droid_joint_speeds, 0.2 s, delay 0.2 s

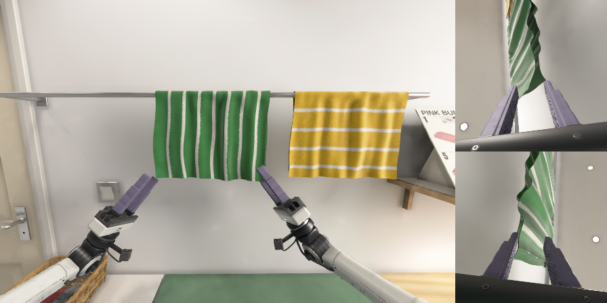R joints 63 27 -62 60 -144 -55 -100, 671 -100 1262, 34 58 74, -91 -1 42, 46. L joints 61 41 -63 57 -143 -67 -89, 656 241 1241, 35 -57 74, 91 1 -42, 47. Torso joints 370. Base. Head 0 8. Camera 163 0 1400, 99 0 -14, 0 -100 0

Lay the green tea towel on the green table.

[0.00, 0.00, 0.00, 0.00, 0.00, 0.00, 0.00, 0.64, 0.10, 0.04, 0.00, 0.01, 0.00, 0.07, 0.08, 0.64, 0.000, 0.000, 0.000, 0.00, 0.00, 0.00]
